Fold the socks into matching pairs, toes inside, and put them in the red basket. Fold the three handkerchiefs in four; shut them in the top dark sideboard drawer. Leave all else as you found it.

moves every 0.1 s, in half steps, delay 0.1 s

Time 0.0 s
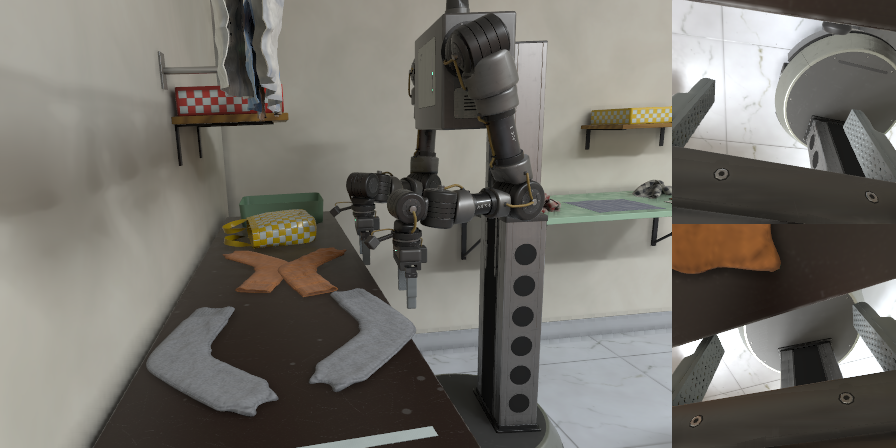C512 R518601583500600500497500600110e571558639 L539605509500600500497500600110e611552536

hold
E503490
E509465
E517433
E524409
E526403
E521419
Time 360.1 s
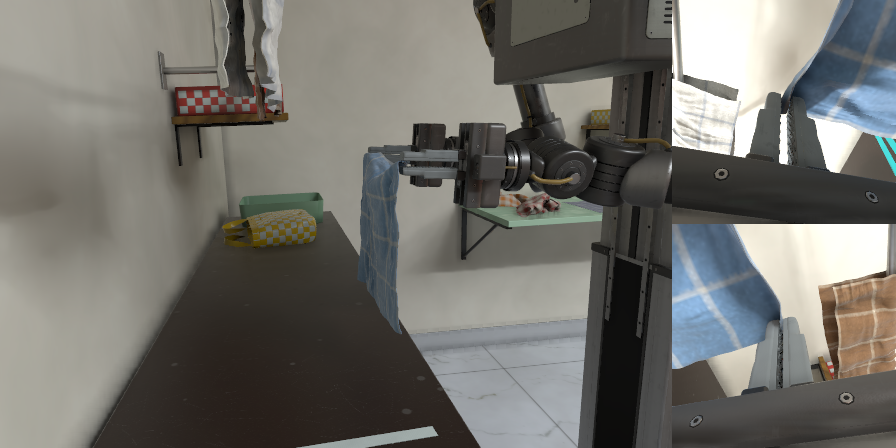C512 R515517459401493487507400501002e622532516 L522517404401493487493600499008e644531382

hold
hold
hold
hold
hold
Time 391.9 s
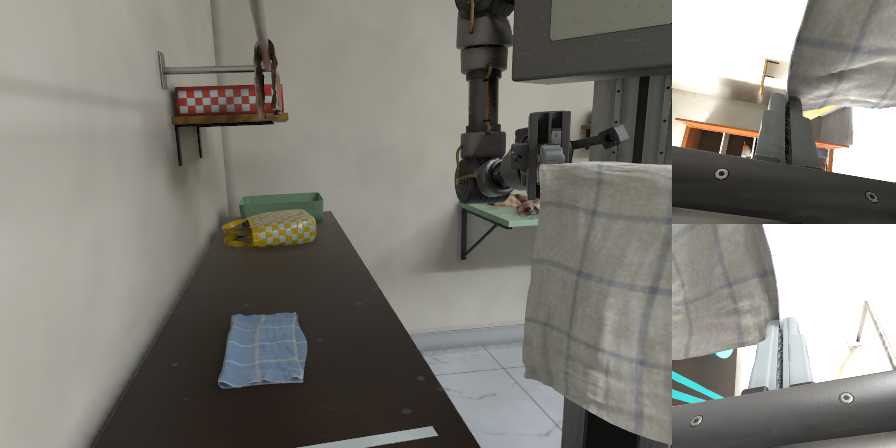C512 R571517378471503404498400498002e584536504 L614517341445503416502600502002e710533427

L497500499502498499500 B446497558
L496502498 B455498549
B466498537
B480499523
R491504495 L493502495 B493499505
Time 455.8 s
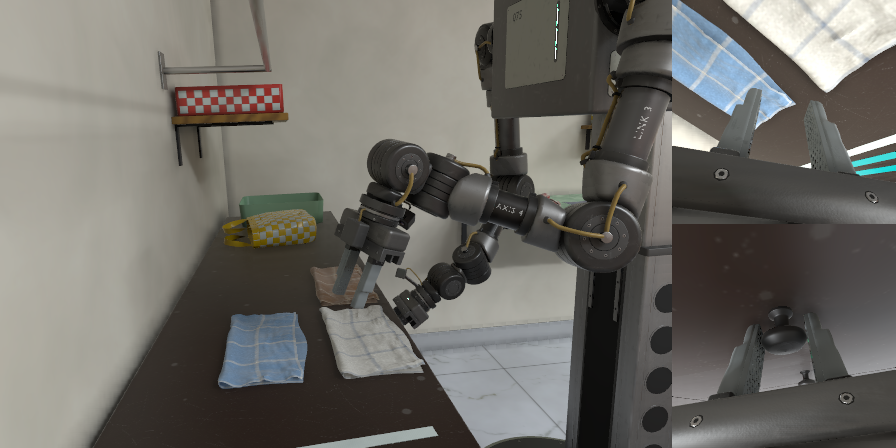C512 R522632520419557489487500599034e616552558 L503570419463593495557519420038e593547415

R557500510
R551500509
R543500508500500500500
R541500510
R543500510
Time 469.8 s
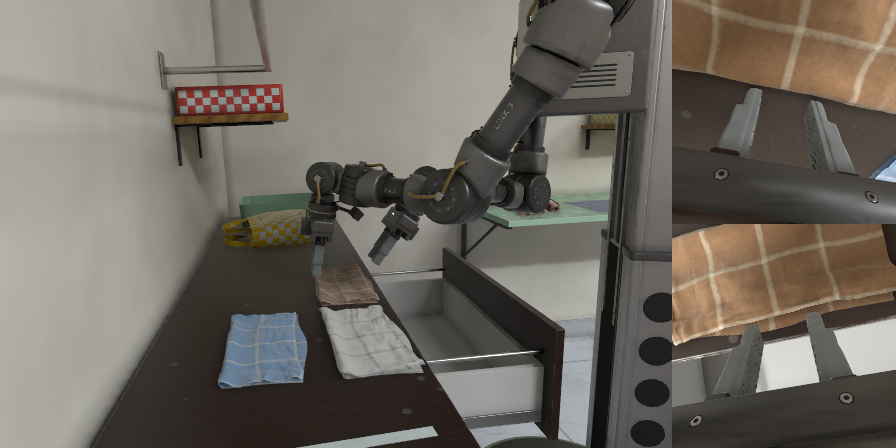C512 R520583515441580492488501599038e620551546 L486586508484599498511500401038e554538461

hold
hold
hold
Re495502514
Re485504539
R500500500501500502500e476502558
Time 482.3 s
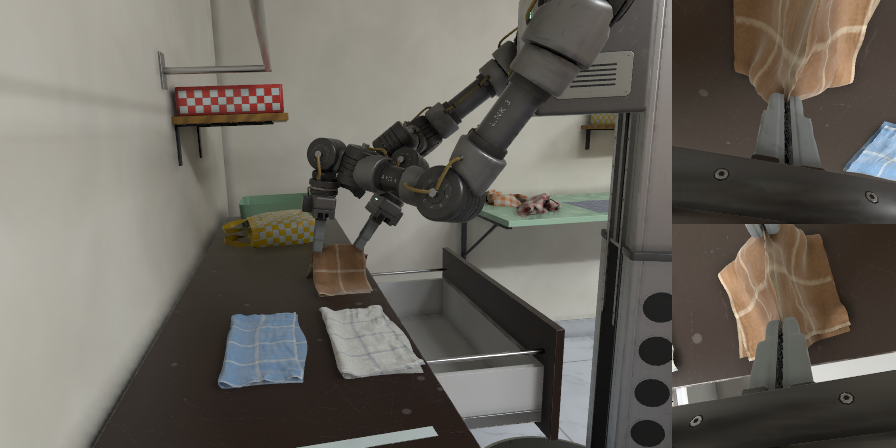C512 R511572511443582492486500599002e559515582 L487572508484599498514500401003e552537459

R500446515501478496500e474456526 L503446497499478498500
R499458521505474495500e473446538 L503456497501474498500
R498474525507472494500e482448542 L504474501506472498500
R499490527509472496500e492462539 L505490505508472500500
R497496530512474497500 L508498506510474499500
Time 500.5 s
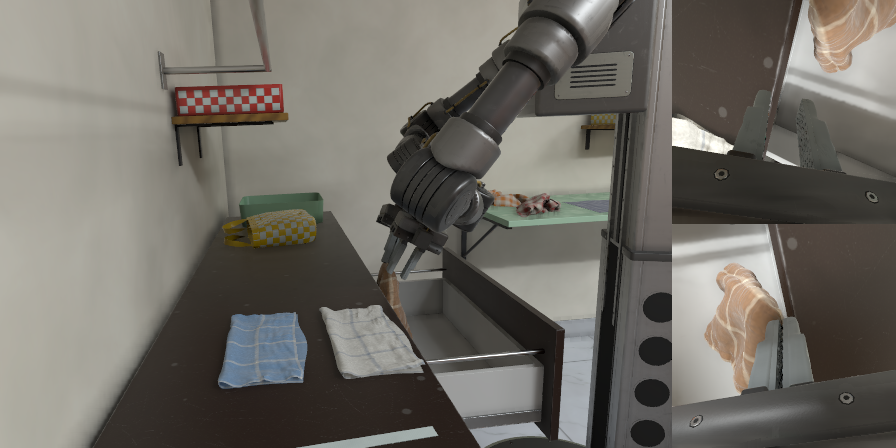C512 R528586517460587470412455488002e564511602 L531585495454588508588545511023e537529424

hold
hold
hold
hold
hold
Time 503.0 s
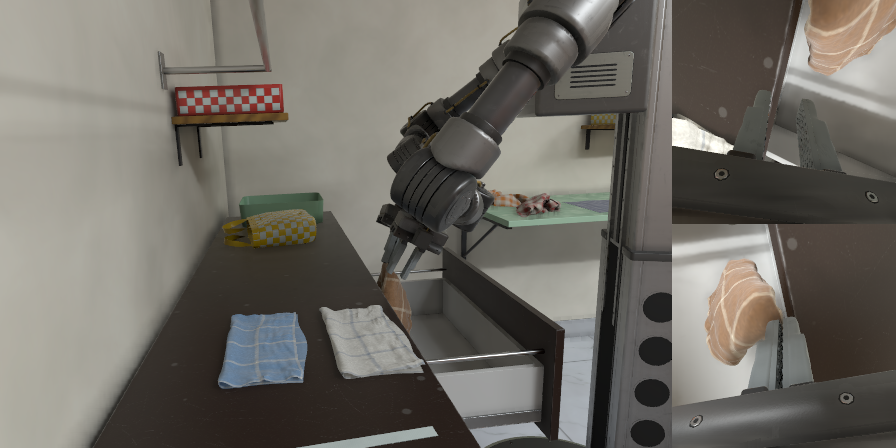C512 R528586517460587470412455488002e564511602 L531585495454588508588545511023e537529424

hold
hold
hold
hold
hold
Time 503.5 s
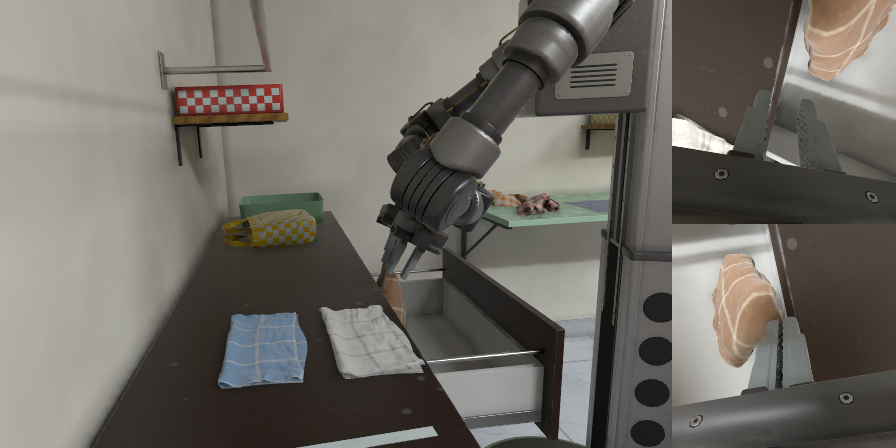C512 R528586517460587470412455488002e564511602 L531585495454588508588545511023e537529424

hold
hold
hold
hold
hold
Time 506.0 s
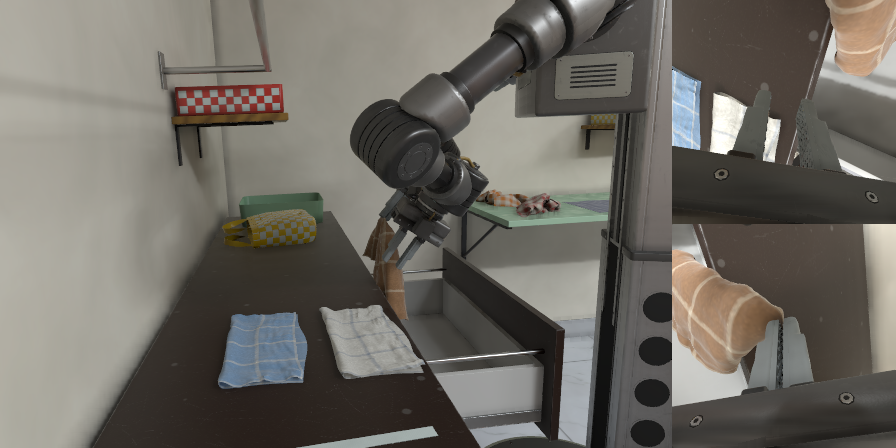C512 R527557517431567473432427491002e562503607 L527575484444582510582556511023e521510417

R497456497499502513500e382314390 L489486474502504508500e476458486
R495464505501502512500e401308352 L489490472504502507500e479456489
R493460514502504514500e440344365 L485486467504504507500e472440495
R495452514501504518500e475404412 L484484463504504509500e465426507
R497446511499504521500e492452461 L481482458505506511500e459410525
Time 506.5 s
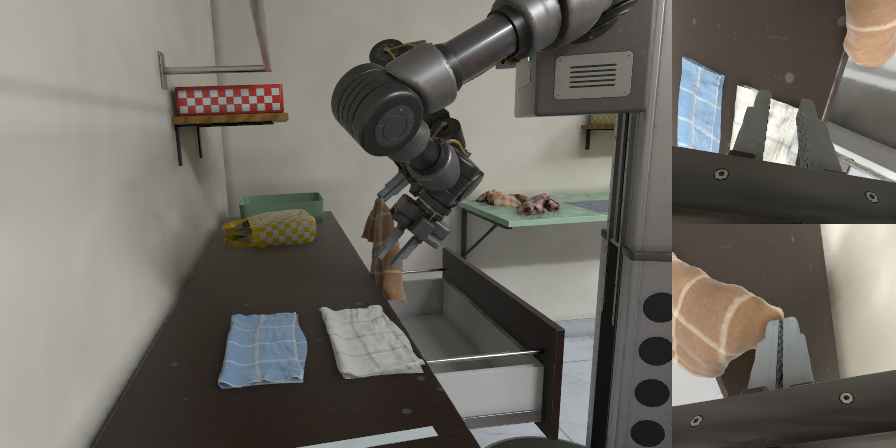C512 R525544517422556474444418492002e538457577 L523572476437576515578562510023e513493415

R494444510497504519500e499484496 L478482454503504512500e463416541
R492448510497506519500e502500514 L474484449503504512500e476438533
R491444504497504521500e502498514 L473486445503504512500e491466519
R492444500499502521500e503504518 L471486437505504511500e497492503
R492446500499502521500e504506522 L471486435505504511500e504510491
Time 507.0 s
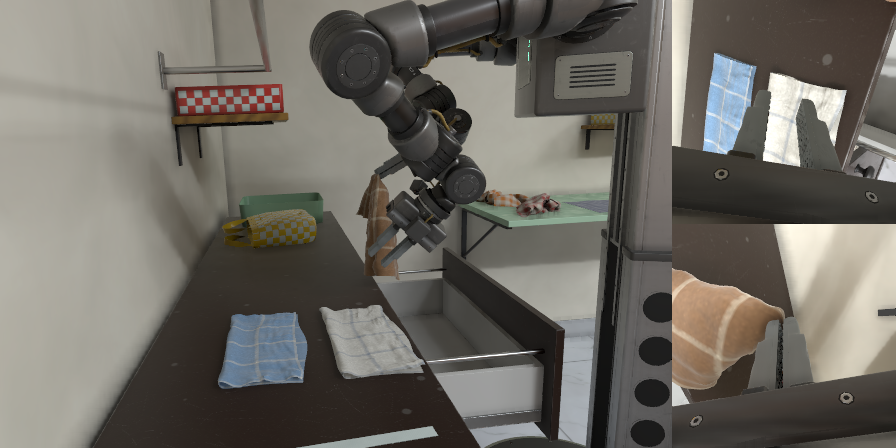C512 R523531520413543476457410495002e538454578 L517567465431569520572569508023e507479423

R492454502500504516500e503506520 L471488446505504511500e507516486
R495466503499502513500e504506514 L478492462503502510500e507518478
R495480505498502509500 L486498479e505514480
Le504508484
hold
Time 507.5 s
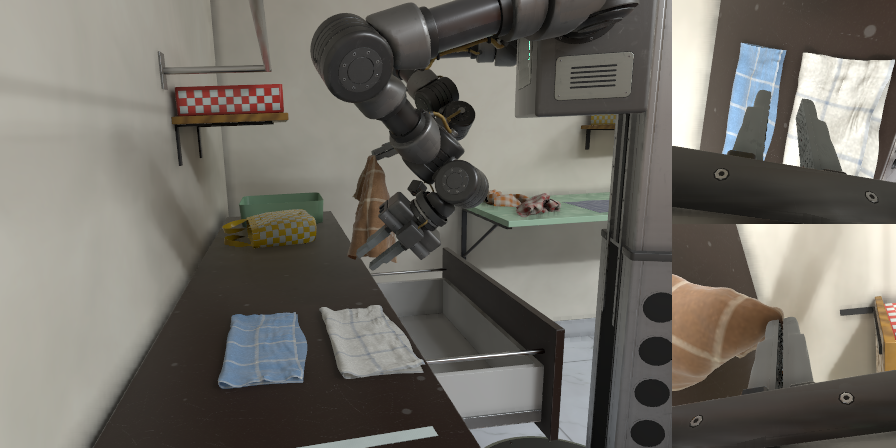C512 R522522520408531477469405496002e539455582 L512565454427563525567574509023e508481421

R501500498 L502500499500500500500
hold
hold
hold
hold
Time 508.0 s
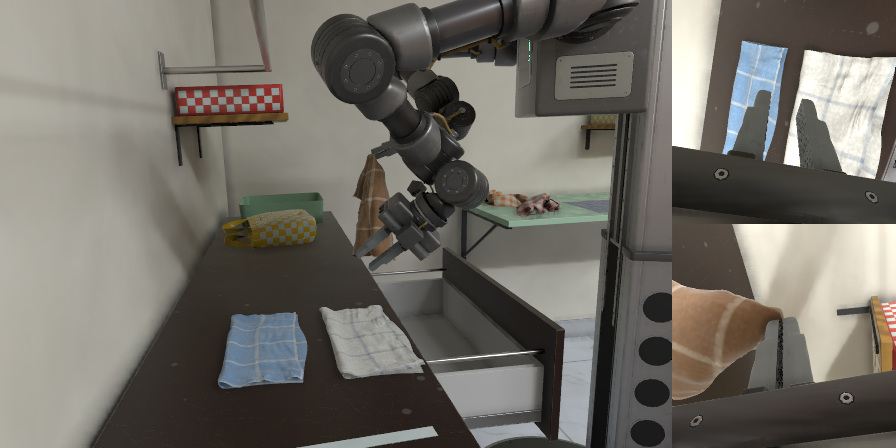C512 R522521520408531477469405496002e539456582 L512565453427563525567574509023e508481421

hold
hold
hold
hold
hold
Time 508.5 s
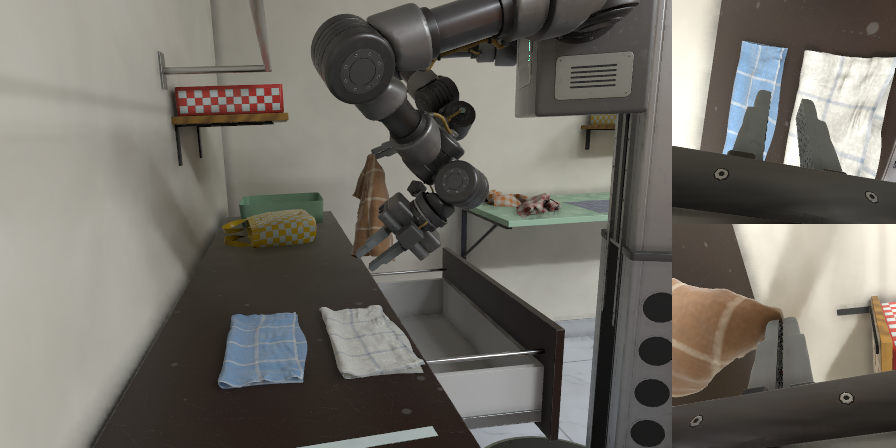C512 R522521520408531477469405496002e539455582 L512565453427563525567574509023e508481421

hold
hold
hold
hold
hold
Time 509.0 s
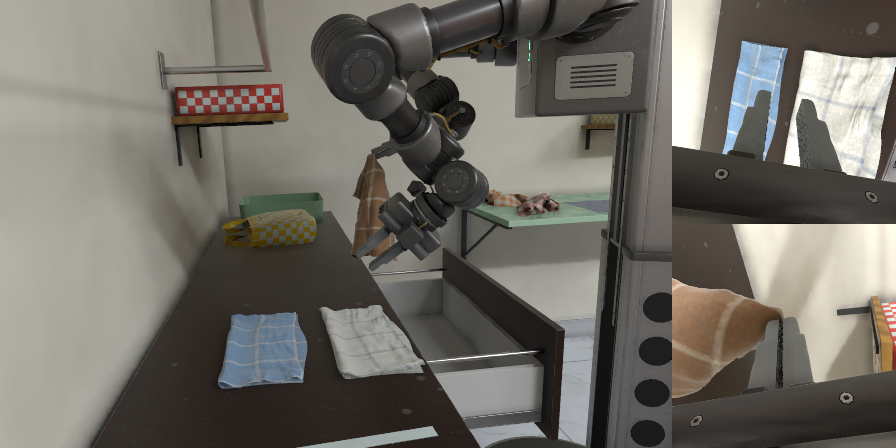C512 R522521520408531477469405496002e539455582 L512565453427563525567574509023e508481421

hold
hold
hold
hold
hold
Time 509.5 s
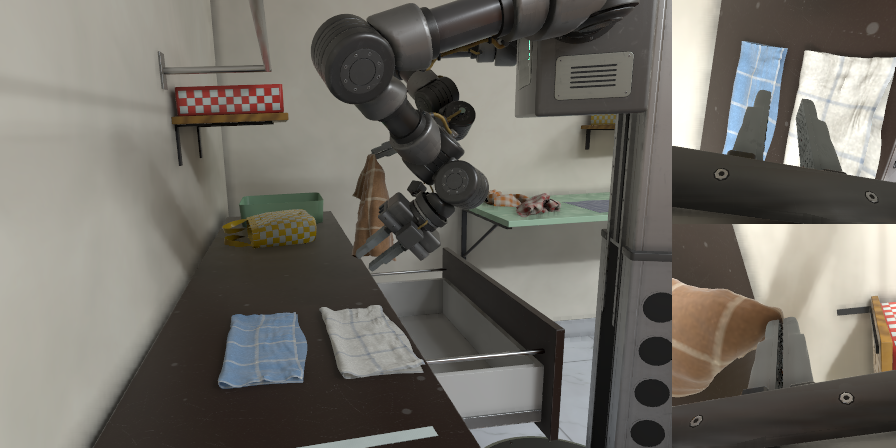C512 R522521520408531477469405496002e539455582 L512565453427563525567574509023e508481421

hold
hold
hold
hold
hold
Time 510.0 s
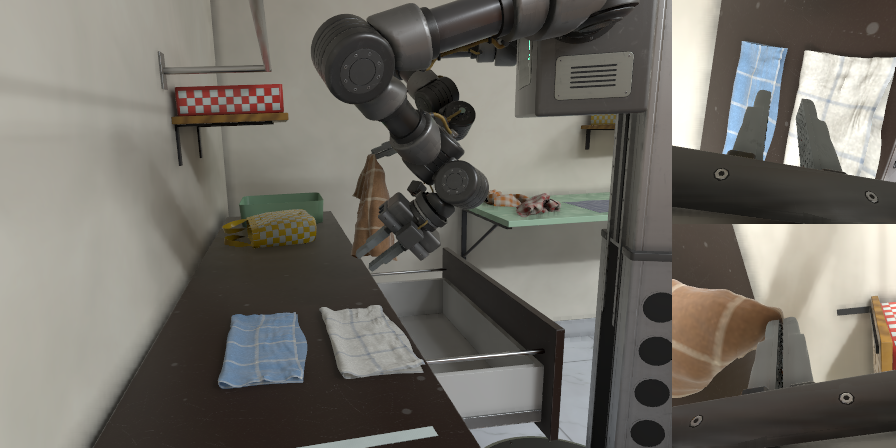C512 R522521520408531477469405496002e539455582 L512565453427563525567574509023e508481421

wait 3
R500496500 L500496500
R500486500e501486502 L500486500e502488499
R500468500e500468500 L500468500e500470500
R502452499e501454502 L500452500e501454498
R502446499e502450506 L502444499e500448494
R502446501e502448506 L502446499e500448494
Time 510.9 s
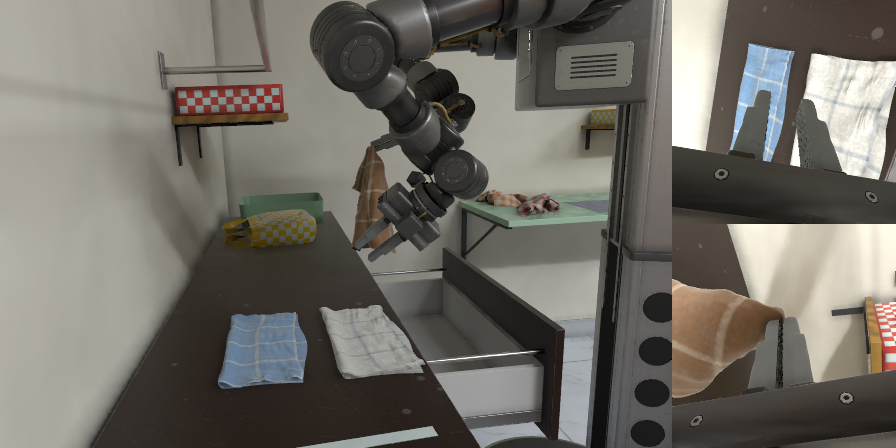C512 R522515520408531477469405496002e539450582 L511559453427563525567574509023e508476420

R500452500e501452502 L500452500e499454498
R500466500e498460492 L500468500e501466510
L500484500
hold
hold
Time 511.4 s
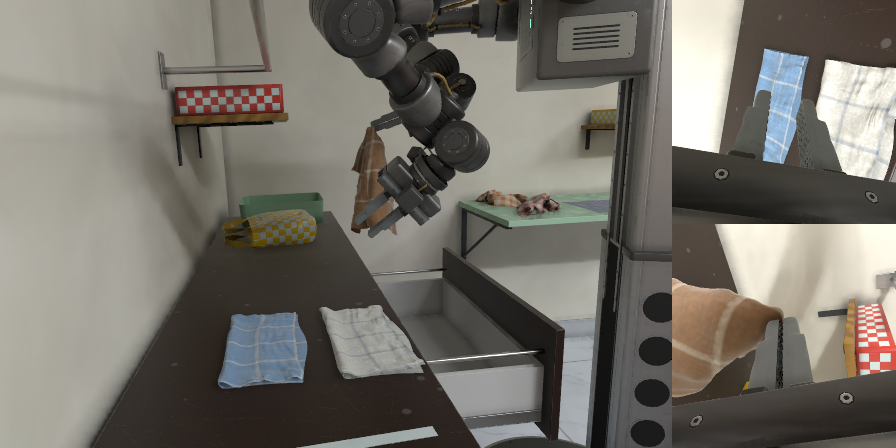C512 R522506520408531477469405496002e539440582 L512549453427563525567574509023e508466421

hold
hold
hold
hold
hold
hold
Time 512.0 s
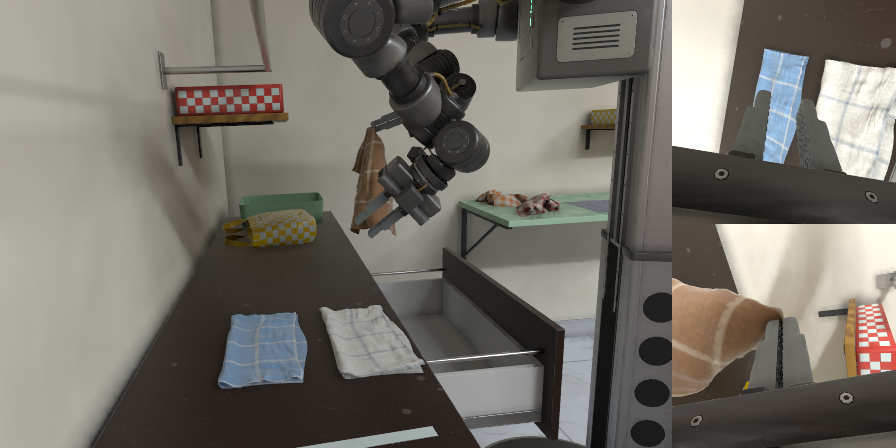C512 R522506520408531477469405496002e539440582 L512549453427563525567574509023e508466420

hold
B500500505
B500500517
B500500534
R499498494 L501500496 B500500550
B500500561
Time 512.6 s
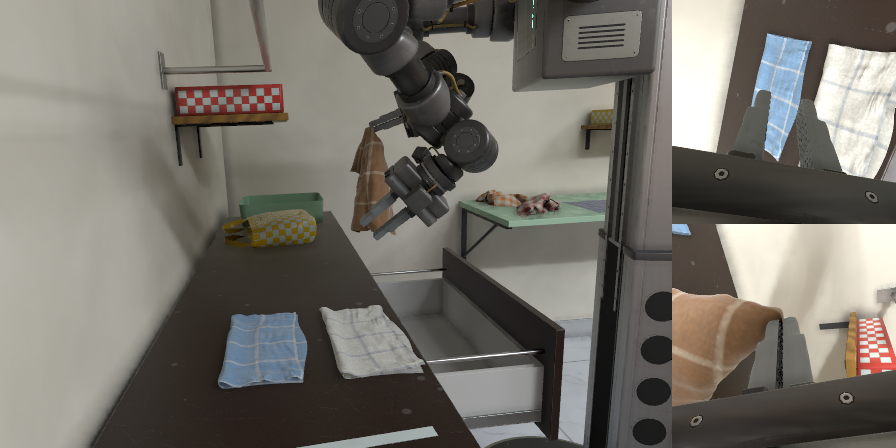C512 R520506511410531469470405494002e532440573 L516549443425563518566574514023e515466410

B500500568
R502500498 L502500498 B500500569
R502500502500498500500 B500500566
B500500557
B500500544
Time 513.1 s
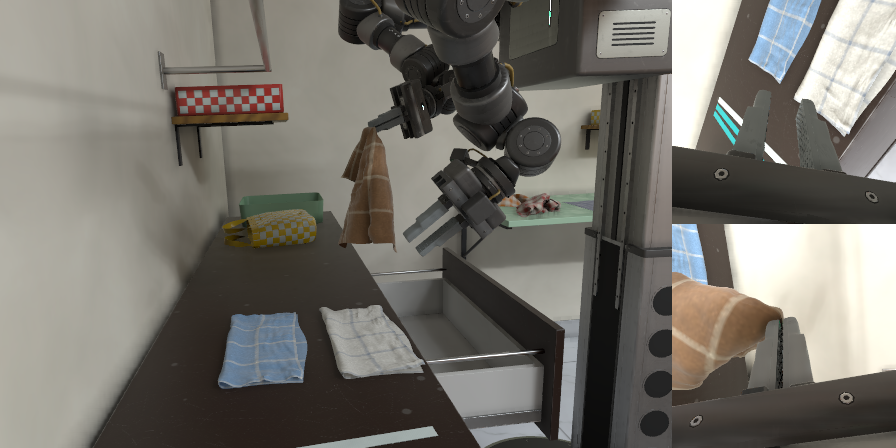C512 R519506482420531448472405486002e515440546 L532549416422563500560574530023e539466384

B500500529
R500500504 L498498504 B500500512
R499500506
L497498506
hold
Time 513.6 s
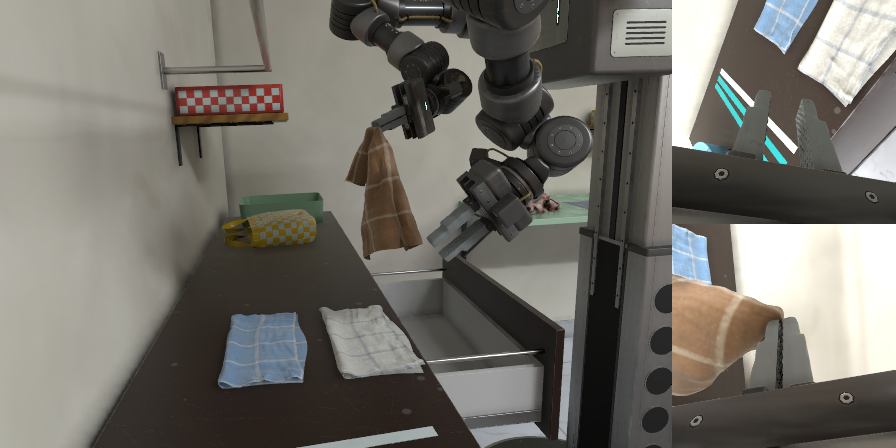C512 R520506477423531444473405485002e513440540 L536549411423563495559574533023e545466379

hold
hold
hold
hold
hold
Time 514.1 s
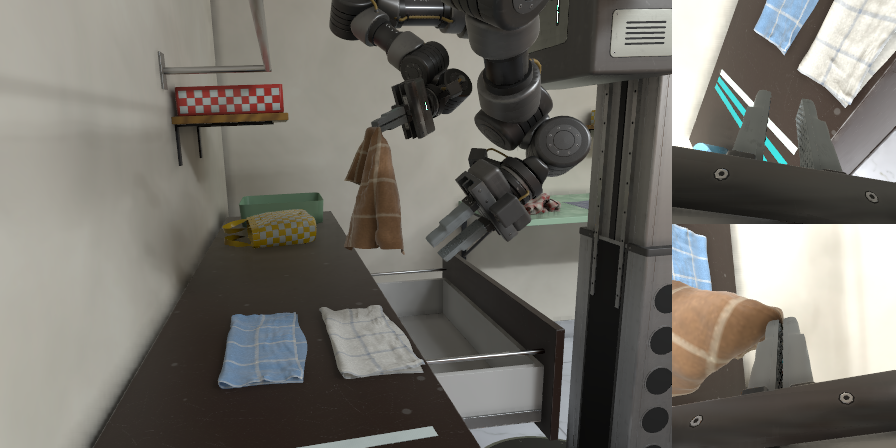C512 R520506477423531444473405485002e513439540 L535549411423563496559574533023e544466379

hold
hold
hold
hold
hold
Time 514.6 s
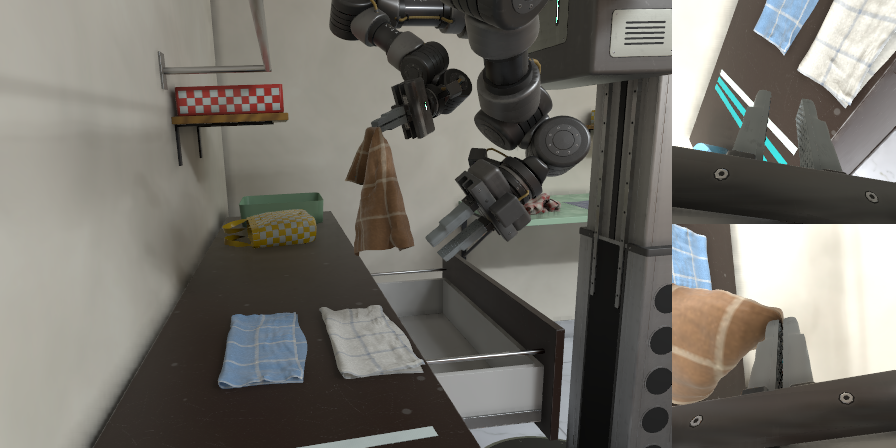C512 R520506477423531444473405485002e513439540 L535549411423563496559574533023e544466379

hold
hold
hold
hold
hold
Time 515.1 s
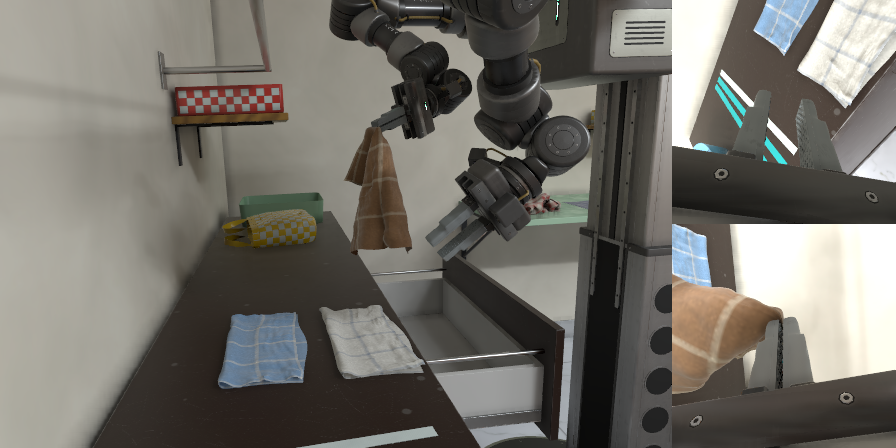C512 R520506477423531444473405485002e513439540 L535549411423563495559574533023e544466379

hold
hold
hold
hold
hold
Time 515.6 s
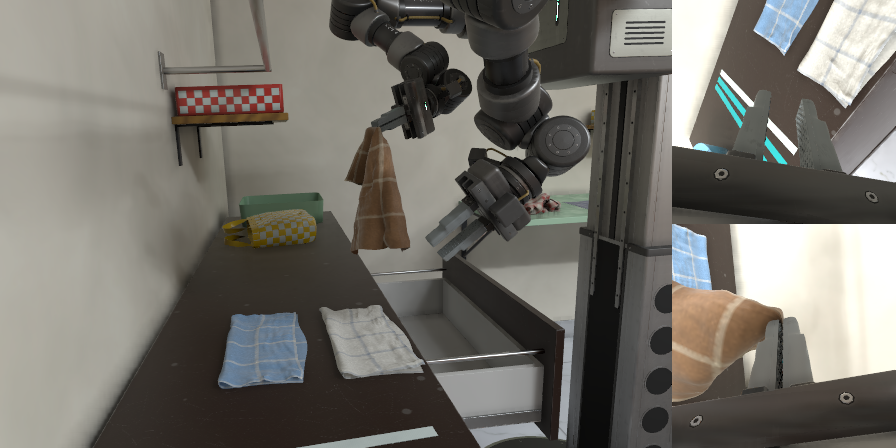C512 R520506477423531444473405485002e513439540 L535549411423563495559574533023e544466379

hold
hold
hold
hold
hold
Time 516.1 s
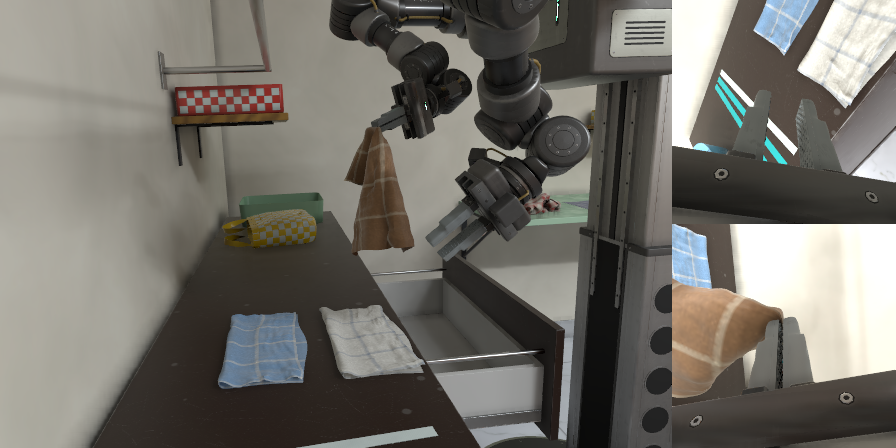C512 R520506477423531444473405485002e513439540 L535549411423563495559574533023e544466379

hold
hold
hold
hold
hold
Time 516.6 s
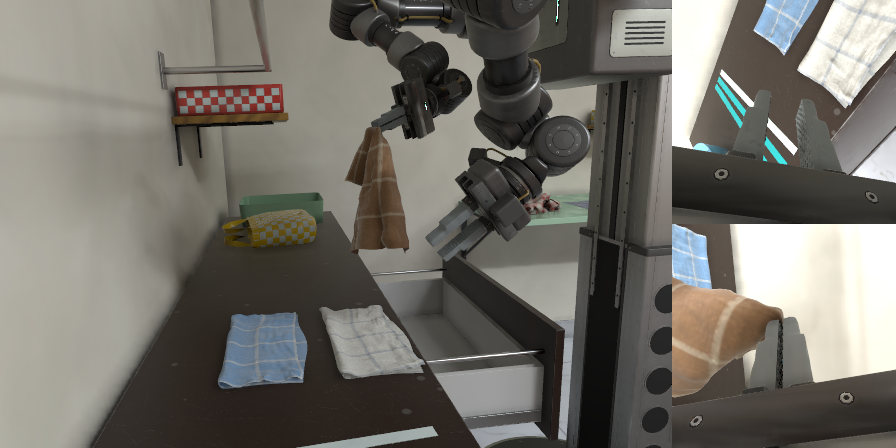C512 R520506477423531444473405485002e513439540 L535549411423563495559574533023e544466379

hold
hold
hold
hold
hold
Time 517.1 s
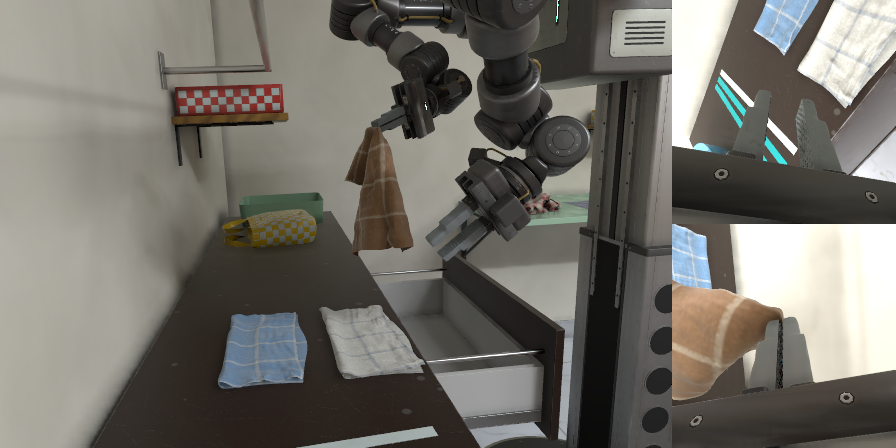C512 R520506477423531444473405485002e513439540 L535549411423563495559574533023e544466379

hold
hold
hold
hold
hold
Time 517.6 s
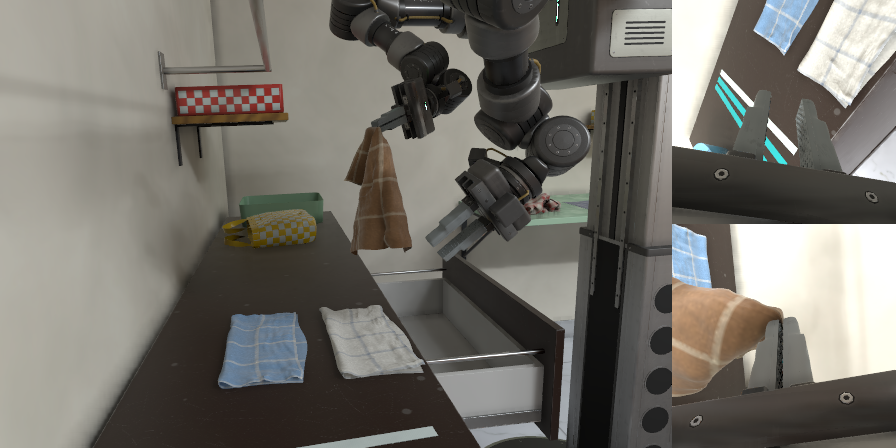C512 R520506477423531444473405485002e513439540 L535549411423563495559574533023e544466379

hold
hold
hold
hold
hold
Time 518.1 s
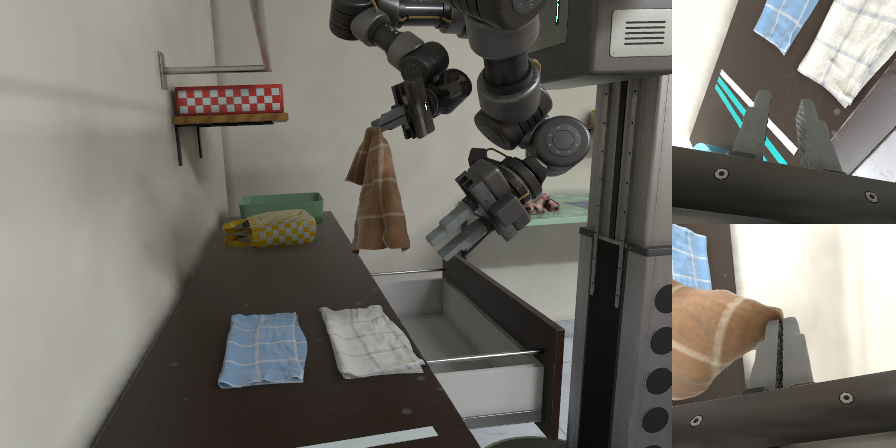C512 R520506477423531444473405485002e513439540 L535549411423563495559574533023e544466379

hold
hold
hold
hold
hold
hold
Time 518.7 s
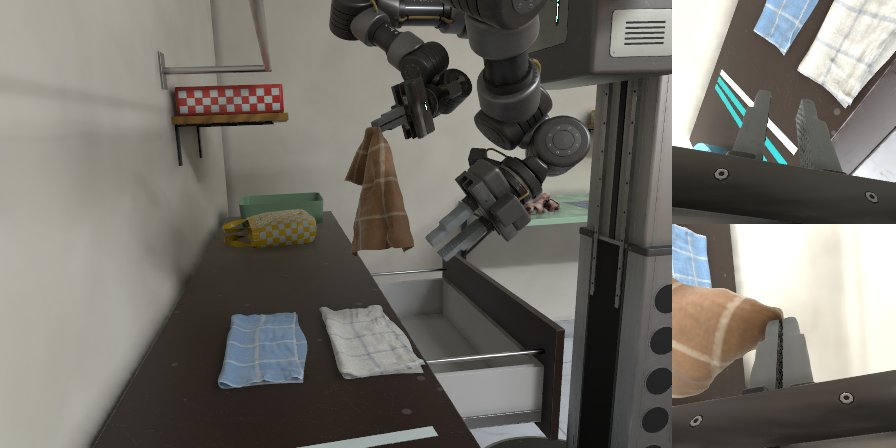C512 R520506477423531444473405485002e513439540 L535549411423563495559574533023e544466379

L501502504
L502508514500502498500
L503516527499502496500
L505522539499502496500e512530500
L508528551497504494500e517544496
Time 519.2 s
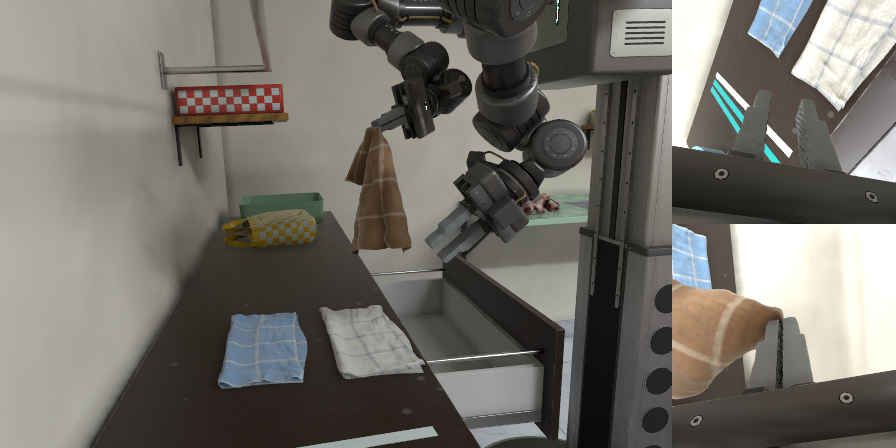C512 R520506477423531444473405485002e513439540 L536552416424565496560573532023e545469380

L510532562497506492500e518550502
L511534572497506490500e519554506
L512536582500506488500e525560507
L509534590500508486500e529566508
L506530594500510484500e533568506
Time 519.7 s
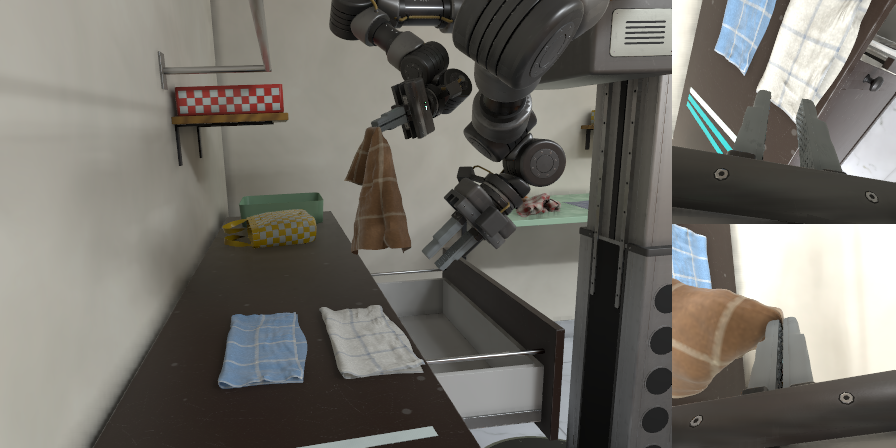C512 R520506477423531444473405485002e513439540 L538560432429570497567569528023e550480380

L502524595502512484500e541570509
L499518591504512484500e545568510
L491514588504512484500e550570506
L482508576506512487500e556562507
L472502563505512489500e556562505
